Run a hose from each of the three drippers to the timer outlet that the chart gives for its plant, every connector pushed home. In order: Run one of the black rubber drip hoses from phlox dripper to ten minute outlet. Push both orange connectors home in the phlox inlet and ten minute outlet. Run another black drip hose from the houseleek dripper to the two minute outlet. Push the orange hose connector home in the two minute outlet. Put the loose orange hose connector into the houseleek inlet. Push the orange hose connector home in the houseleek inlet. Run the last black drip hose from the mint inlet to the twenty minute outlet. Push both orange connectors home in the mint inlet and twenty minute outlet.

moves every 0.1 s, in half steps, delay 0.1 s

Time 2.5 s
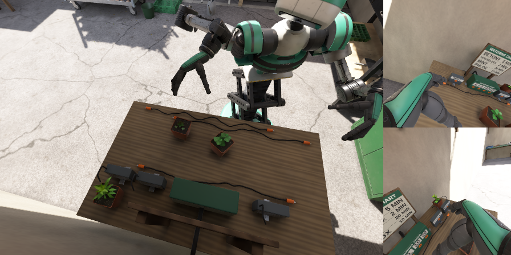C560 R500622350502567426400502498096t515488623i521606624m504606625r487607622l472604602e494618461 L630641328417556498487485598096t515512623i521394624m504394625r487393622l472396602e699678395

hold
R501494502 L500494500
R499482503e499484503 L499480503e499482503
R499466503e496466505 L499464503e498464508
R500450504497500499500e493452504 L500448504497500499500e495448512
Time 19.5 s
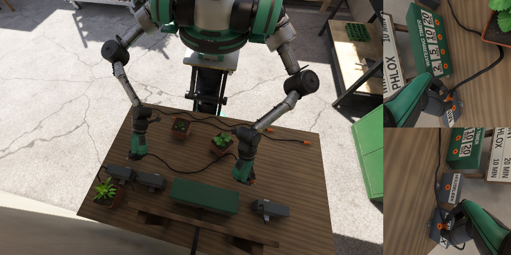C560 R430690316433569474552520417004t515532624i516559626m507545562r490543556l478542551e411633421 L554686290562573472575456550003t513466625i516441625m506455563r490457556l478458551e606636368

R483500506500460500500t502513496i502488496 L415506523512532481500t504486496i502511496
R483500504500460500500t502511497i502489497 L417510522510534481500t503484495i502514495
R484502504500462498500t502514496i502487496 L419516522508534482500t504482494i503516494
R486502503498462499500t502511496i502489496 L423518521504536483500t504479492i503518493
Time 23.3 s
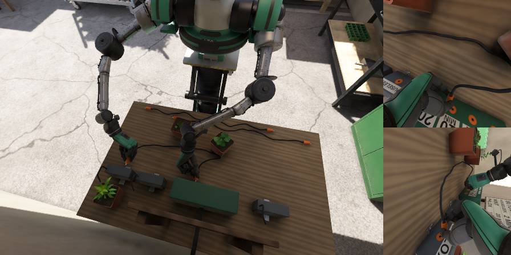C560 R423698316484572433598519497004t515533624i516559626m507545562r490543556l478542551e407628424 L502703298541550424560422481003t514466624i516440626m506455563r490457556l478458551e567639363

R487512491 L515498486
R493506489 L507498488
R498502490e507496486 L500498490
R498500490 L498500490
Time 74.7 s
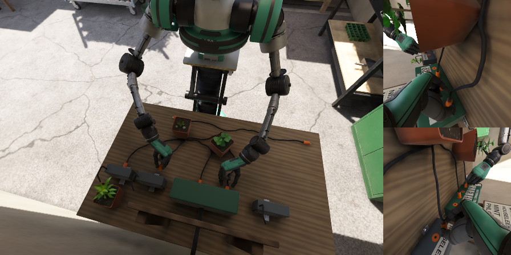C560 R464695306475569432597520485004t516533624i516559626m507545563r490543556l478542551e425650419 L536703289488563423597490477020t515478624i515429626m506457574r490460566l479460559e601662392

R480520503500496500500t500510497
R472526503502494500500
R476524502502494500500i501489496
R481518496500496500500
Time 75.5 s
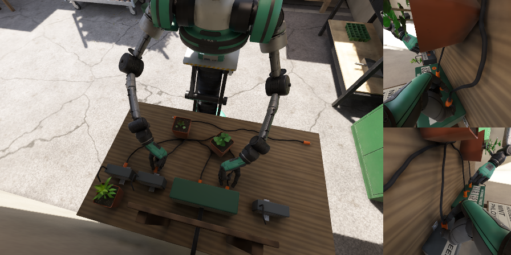C560 R458701305478569431597520489004t516533624i516559626m507545563r490543556l478542551e425649419 L536703288488563423597490477020t515478624i515429626m506457574r490460566l479460559e601662392

R498500490t501509497i502490497
R497500488
R498498490
R498498492t500510497i502489496
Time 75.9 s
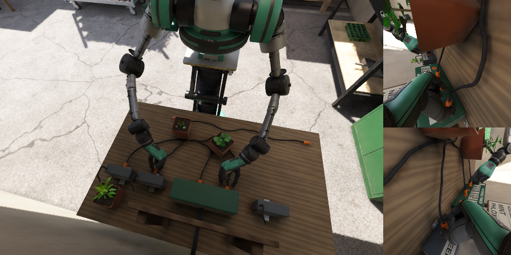C560 R457701304478570432597520489004t516533624i516559626m507545563r490543556l478542551e426649418 L536703289488563423597490477020t515478624i515429626m506457574r490460566l479460559e601662392

Rt499512496i501486495
R497500495t499514496i502484494
Rt500516495i503483493
Rt500517494i504481492
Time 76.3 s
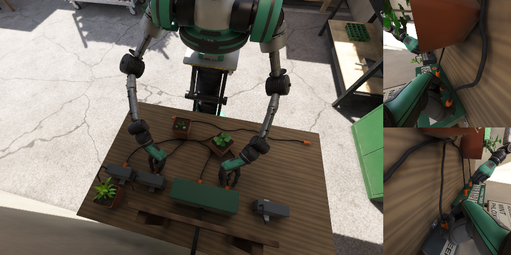C560 R457701303478570432597520489003t517534624i516559626m507545563r490543556l478542551e426649417 L536702289488563423597490477020t515478624i515429626m506457574r490460566l479460559e601662392

R497498495t500519493i503479491
R496498491i502479492
R495496487
R494496483
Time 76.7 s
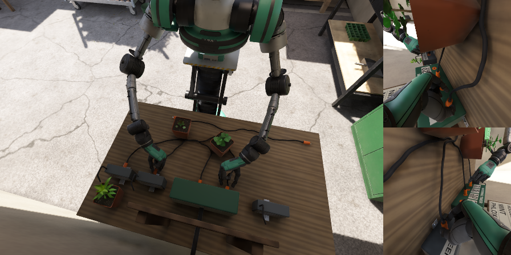C560 R457701303478570432597520489003t517534624i516559625m507545563r490543556l478542551e427649417 L536702289488563423597490477020t515478624i515429626m506457574r490460566l479460559e601662392

R492496483
Rt498517494i504478491
hold
R493498487
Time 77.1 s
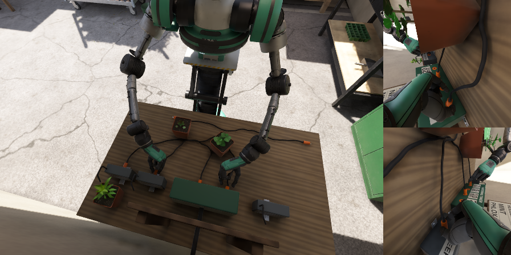C560 R457701302478570432597520489002t518535623i515560626m507545563r490543556l478542551e427649416 L536702289488563423597490477020t515478624i515429626m506457574r490460566l479460559e601662392

hold
Rt496516495
hold
R490498486
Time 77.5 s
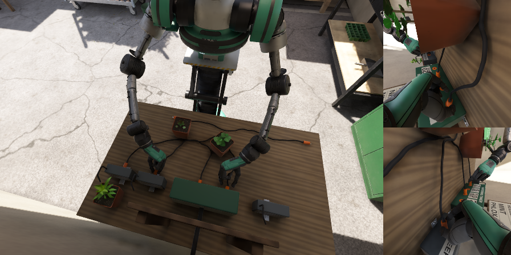C560 R457701302478570432597520489002t518535623i516560626m507545563r490543556l478542551e427649416 L536702289488563423597490477020t515478624i515429626m506457574r490460566l479460559e601662392

hold
R490496484
R490496484t495516494i504477491
hold
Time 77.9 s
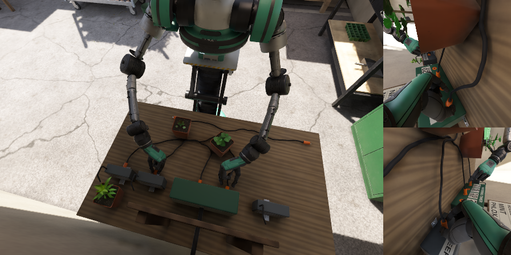C560 R457701302478570432597520489002t518535624i516560626m507545563r490543556l478542551e427649415 L536702289488563423597490477020t515478624i515429626m506457574r490460566l479460559e601662392

hold
R493498489t496510497i502486495
R495498495t499501499i500497499
R498500499498506500500t500499500i500501500
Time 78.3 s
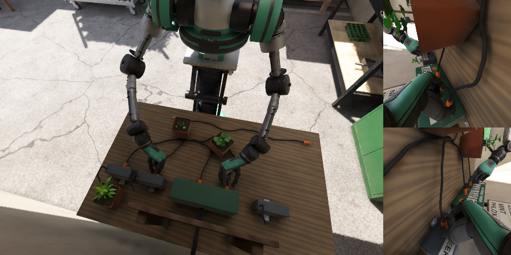C560 R457701302478570432597520489002t518535624i515560626m507545563r490543556l478542551e427649415 L536702289488563423597490477020t515478624i515429626m506457574r490460566l479460559e601662392

R501502504496508501500t500498500
R504504517496512501500t500498500i500501499
R507504529496512501500t500497500i500501499
R510502531496512501500t500496500i499503499
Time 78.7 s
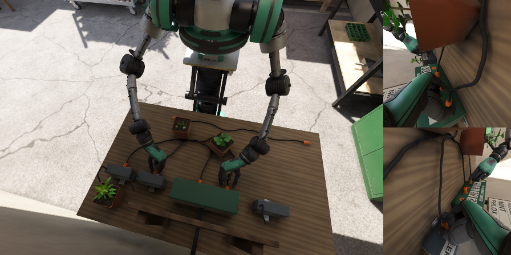C560 R457701303474568432596520483006t518533624i515563626m507545563r490543556l478542551e426650418 L536703288488563423597490477020t515478624i515429626m506457574r490460566l479460559e601662392

R508502525496510501500t500498500i499503500
R505502513498508500500
Rt499500500i500501500m500500503r500499504l500499503
Rt498499501m500500505
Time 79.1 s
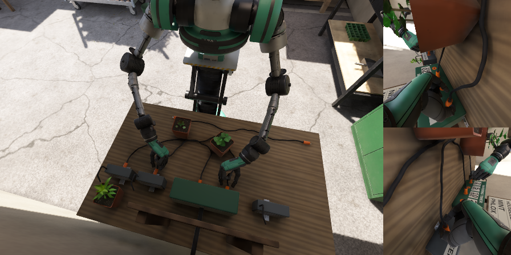C560 R458702308469567432595520476010t518530624i515566626m507545563r490543556l478542551e425652423 L536702289488563423597490477020t515478624i515429626m506457574r490460566l479460559e601662392

Rt497498501i500499500m500497506r500498507l501498506
Rm499499506r500500504l500499503
R502498500t499504500i501494500m499500507r500499506l501499505
R506498499t499505500i501494500
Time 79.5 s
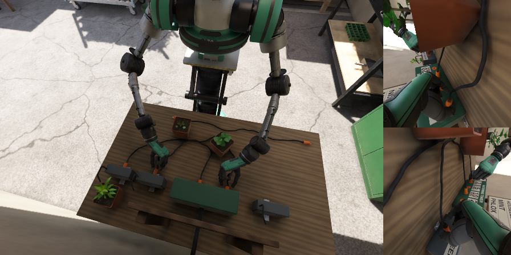C560 R458702308469567432595520476011t516529624i515566626m506543570r490541563l478540556e425652423 L536703289488563423597490477020t515478624i515429626m506457574r490460566l479460559e601662392

R505496497t500505500i501493500
R504498499t499504500i500494500
Rt500504500i501494500
Rt500505500i501494500
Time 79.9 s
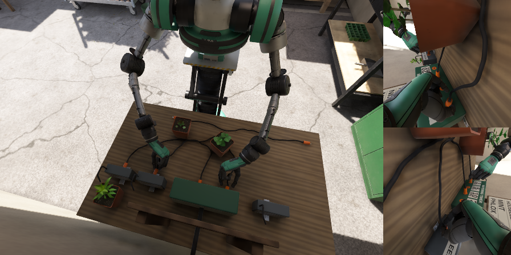C560 R459701307469567432595520476001t515535624i516558626m506544574r490540566l479539559e425652423 L536703288488563423597490477020t515478624i515429626m506457574r490460566l479460559e601662392

Rt500505500
Rt500504499i500494498r500500499
Rt501512496i502486495m500500497r500500497l500500498
R498498499t501517494i503481493
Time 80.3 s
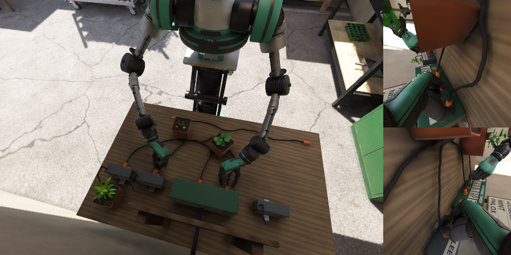C560 R459701307469567432595520476000t515536625i516555626m506544574r490541566l479539559e425652423 L536703289488563423597490477020t515478624i515429626m506457574r490460566l479460559e601662392

R496496499t501518494i503481493m500500497r500500497l501500497
R495494497m500500497r500500497
R494494491t501513496i502486495m500500497r500500497l501500498
R492494483t501510497i502489496m500500497r500500497l500500498
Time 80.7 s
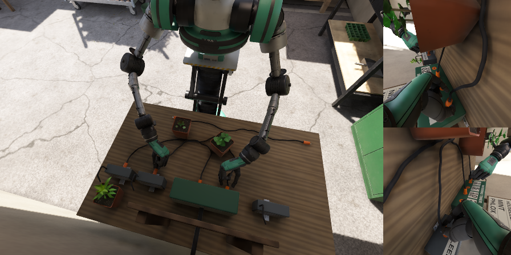C560 R459701307469567433595520477000t515537625i516554626m506544570r490540562l479539556e425652423 L536702289488563423597490477020t515478624i515429626m506457574r490460566l479460559e601662392

R490494476
R489492472
R489492470
hold
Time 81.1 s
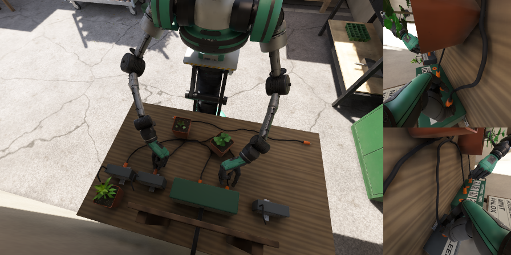C560 R459700306470568433595520477000t519537625i517553626m506544568r490540560l479539554e426651421 L536702289488563423597490477020t515478624i515429626m506457574r490460566l479460559e601662392

hold
hold
R484498475
R483498471
R485498471
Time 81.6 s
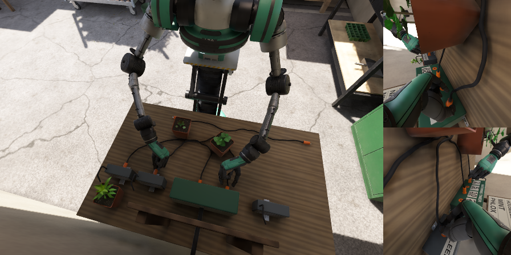C560 R459700306470568433595520477000t519537625i517553626m506544568r490540560l479539554e426651420 L536702289488563423597490477020t515478624i515429626m506457574r490460566l479460559e601662392

R485500473
hold
L497504495
Ri501491497r500501501l500501500
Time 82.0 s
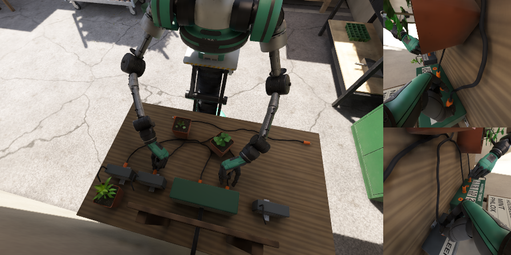C560 R458700305470568433595520477000t519536625i517552626m506544568r490540560l479539554e426651419 L536702289488563423597490477020t515478624i515429626m506457574r490460566l479460559e601662392

hold
hold
R490502484
R497504495
R500506502
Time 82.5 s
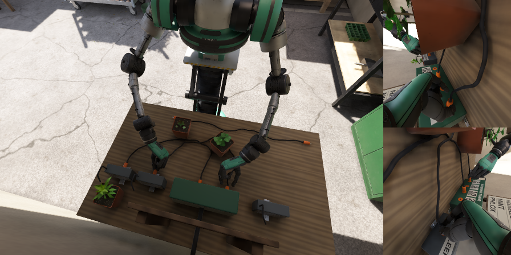C560 R458700305469568433595520477000t519536625i517552626m506544568r490541561l479540554e426651420 L536702289488563423597490477020t515478624i515429626m506457574r490460566l479460559e601662392

R502506508
R501504506
hold
R502502501
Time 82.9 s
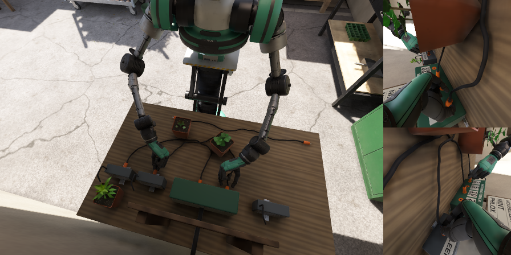C560 R459700306469567432595520476000t516536625i516553626m506544568r490541561l479540554e425651421 L536703288488563423597490477020t515478624i515429626m506457574r490460566l479460559e601662392

hold
hold
Rt500507498i501493498m500500501l500500501
R500502500t500498499i500503500m500500503r500500502l500500502 L500498498
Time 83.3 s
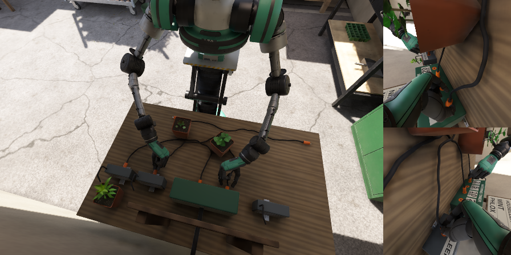C560 R459700306469567432595520476000t515537625i516552626m506544568r490541561l479540555e426651422 L536702289488563423597490477020t515478624i515429626m506457574r490460566l479460559e601662392

R500500500t500489500i499514500m500500506r500498503l500500503 L500496498
R502496501t500486500i499518500r500498503l500500502 L500494500
R505484511498504500500t500487500i499517498r500499503l500500502 L508490506500498500500
R506474525496508499500t500494500i499509499m500500501 L515486513500494500500
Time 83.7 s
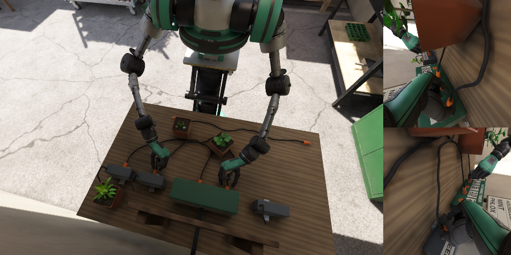C560 R459700306469567432595520476013t515526625i516566626m506544573r490539564l478540557e426651422 L536702288488563423597490477020t515478624i515429626m506457574r490460566l479460559e601662392

R509464545496516499500r500501502l501499502 L530480522499486502500
R512456559493524498500 L542474527497482503500
R516450574489532498500l500499501 L554474534497476503500
R516452583487536499500 L562474536499472502500
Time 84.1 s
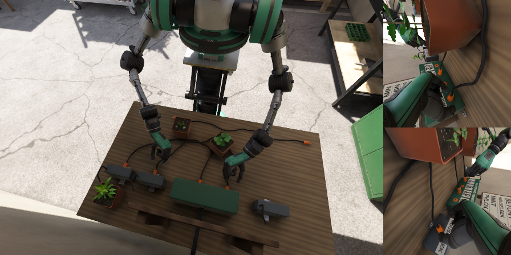C560 R461693316462565434592517464020t515523625i515571625m506544574r490540566l479539559e423653429 L542698293495562422599491486020t515478624i515429626m506457574r490460566l479460559e606663397

R515456587488540501500 L570478541499470502500
R513460587488540501500e535540576 L572480540497468503500e520510573
R513464587488540501500 L572484540497468503500e509514578
R513470587490540502500 L573486538499466502500
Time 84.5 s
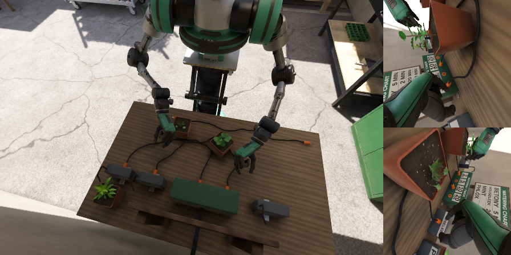C560 R463684333446560441579512440020t515523625i515571625m506544574r490540566l478539560e426660445 L557693301510561421600494508020t515478624i515429626m506457574r490460566l479460559e613664410

R511476586490542502500 L575488539499466502500
R513480585490542502500 L577490539499464502500
R515486587491542504500 L582494542498462500500
R517490586493542504500 L584496541498460500500e464512579
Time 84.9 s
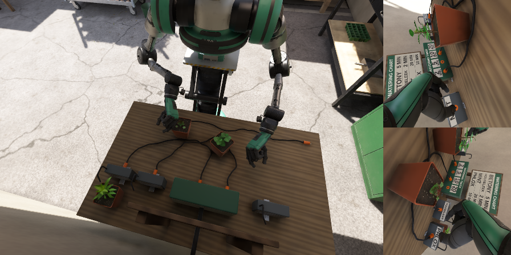C560 R465678351431556454559507420020t515523625i515571625m506544574r490540566l478539560e435666458 L572691308527561425595496531020t515478624i515429626m506457574r490460566l479460559e613666426

R515496587494540501500 L587498545498460500500e455512577
R515500585494538499500 L591500544498458500500e450510572
R516510581496536499500 L593504545498458500500e448506566
R518516574497534497500 L593506543498458500500e460500557
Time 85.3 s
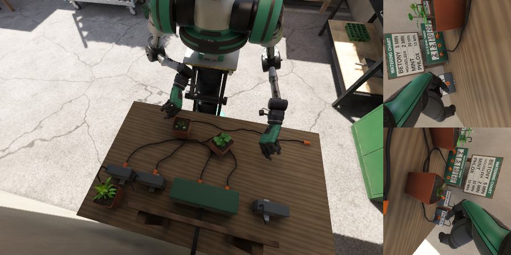C560 R467677368421554471536502407020t515523625i515571625m506544574r490540566l478539560e445669469 L591690318546560434583497555020t515478624i515429626m506457574r490460566l479460559e606668441

R519524568499530494500 L593510543499458502500e483490547
R521530559498526492500 L595512543499458502500e504484540
R522536546500522492500 L595514543498458500500e510482534
R523544534500522490500 L594518541500458500500e511484528
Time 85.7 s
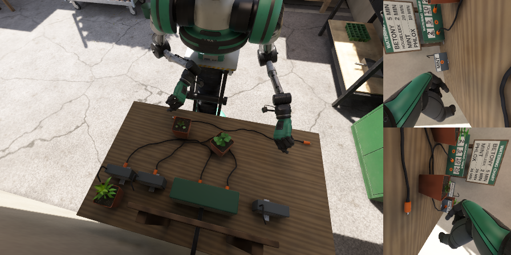C560 R470682382420558486517499401020t515523625i515571625m506544574r490540566l478539560e453668478 L611692327562560449564499577020t515478624i515429626m506457574r490460566l479460559e602666451

R524552521501522487500 L592522541500458500500e512486522
R525558510501522487500 L592526539500458500500e502490516
R527556500503518489500e535512485 L585528537500462500500e498496511
R523548492502518489500e524514472 L576526531498466500500e493500506
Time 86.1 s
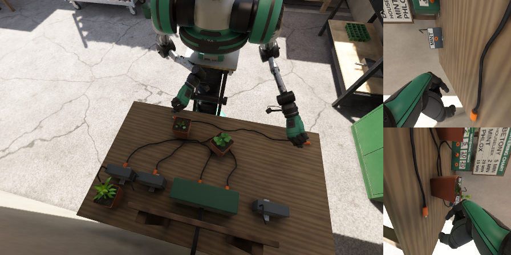C560 R475693386423564498502498400020t515523625i515571625m506544574r490540566l478539560e460669480 L630697336573560468540499592020t515478624i515429626m506457574r490460566l479460559e605663456

R518540489502514491500e515514468 L560524527500472500500e500500502
R512530489502512493500e509510471 L542518519500480500500e506498501
R509516494e506506482 L523510511500490500500e508496498
L509504504500496500500
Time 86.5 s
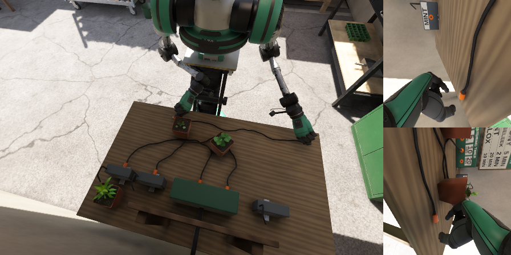C560 R479700384427568506492500400020t515523625i515571625m506544574r490540566l478539560e464671474 L641701341577561481524500597020t515478624i515429626m506457574r490460566l479460559e605662457

R500500500
hold
hold
hold
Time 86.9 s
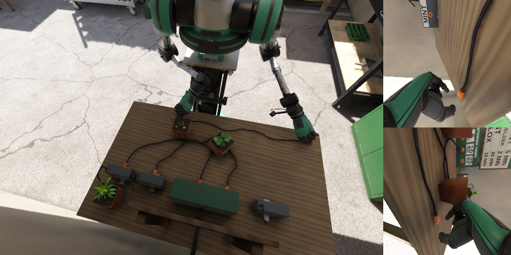C560 R479701384427568506492500400020t515523625i515571625m506544574r490540566l478539560e464672473 L642701341578560482523500597020t515478624i515429626m506457574r490460566l479460559e606662457

R497514486500504498500 L498516499500502500500t500498500i500504500
R494528477498508499500 L495532497500506500500i500504499
R495536481 L495540497t501493499i501509498m500500499r500500498l500500499
R500534492500504500500 L498538499t500501500i500501500m500499500r499500500l500500501
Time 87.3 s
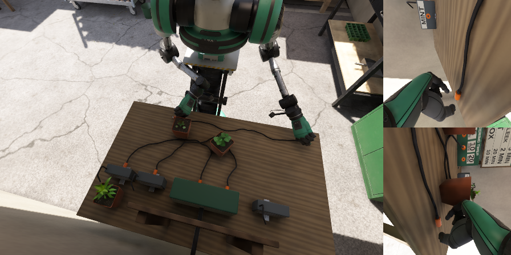C560 R478704381428569508489499401020t515523625i515571625m506544574r490540566l478539560e465672471 L641705341577560480526500597016t515476624i516432625m506457574r490460566l479460559e605663456

R500528500 L498530500t500496499i500504499r500500499l500501500e495504495
R500520500 L500520500t499500501i499498501m500500501r500500501l500500501e503500497
R498512500 L500510500t500497500i500503500e506498499
R500504500 Lt501492498i501508498m500500497r500500498l500500498
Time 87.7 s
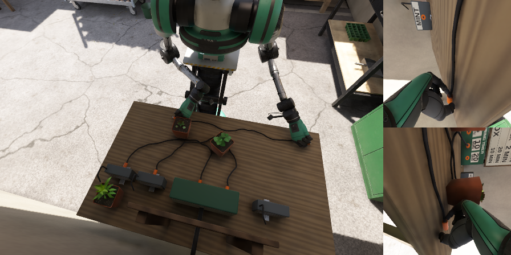C560 R478709381428568509488500401020t514522625i515571625m506544574r490540566l478539560e466673470 L641711341577560479526500597013t515473624i515434625m506456574r490460566l478461559e604663456

Lt500501500i499499500m501500500r500500501l501500500
Li499496501m500500501r500500501
Lt500506501i499493501r500500501l500500501
Rt502506499i501496500 L502500500t500497501i500503501
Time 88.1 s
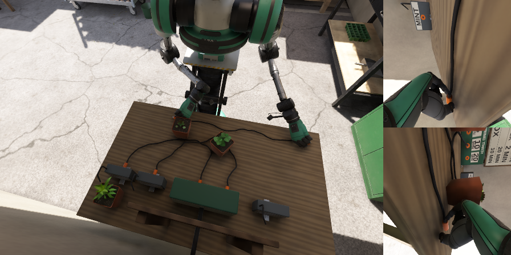C560 R478709381428568508488499401020t514523625i515571625m506544574r490540566l478539560e466673470 L641711341577560479526500597012t515472624i515434625m506457574r490460566l479461559e604663456

R498502500 Li500505500
R496500501t501506500i500495500 Lt501494500
Rt501504500i501495500 Lt501494500i501508500
Ri500495500 L502500500t501494500
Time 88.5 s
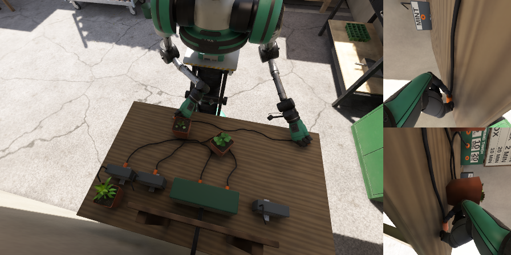C560 R478709381428569508488499401013t514528624i515569625m506543574r490540566l478539560e466673470 L641711341577560479526500597007t515468625i515437626m506457574r490460566l478461559e604663456

Rt501504500i501494500 Li501508500
L502502500t500495498i501508497
Rt501504500i501493500 Lt501489496i502513495m500500497r500500498l501500498
Rt500504500i501493499 Lt502482493i504519492r500500497
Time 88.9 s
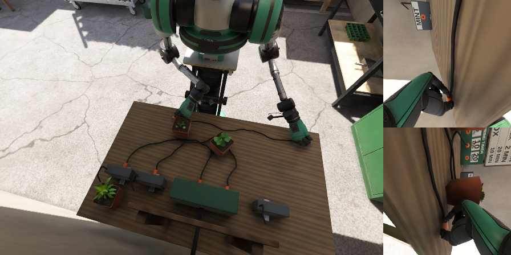C560 R478709381428569508488499401008t515531624i515565626m506543574r490540566l478539560e466673471 L641711341577560479526500597004t515467625i515440627m506457574r490460566l478461559e605663455

Rt500504500i501492499 Lm500500497r500500497l501500497
Rt500504500i501492499 Lt502482494i503520493m500500497r500500497
Rt501503499i501494498 Lm500500497r500500497l501500498
Rt501509497i502488496m500500498r500500498l501500498 Li503520492m500500497r500500497l500500498
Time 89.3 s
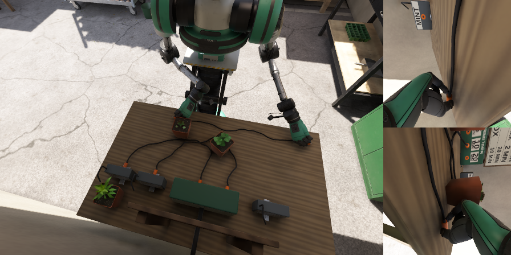C560 R478709381428569508488499401004t515534625i515562626m506544574r490540566l478539560e465673471 L641711341577560479526500597002t515465624i515440626m506456570r490460562l479461556e605663455

R500500502t502516494i503483493m500500497r500500497 Lt502484495i503518493m500500497r500500497l500500498
R500500502t502517494i503483494m500500497l501501497 Lt502482494i504520492m500500497l500500498
Rt502517494i503483494m500500497r500500497 Lm500500497r500499497l500499498
Rt501512496i502488496m500500497r500500497l501500498 Lm500500497l500499498
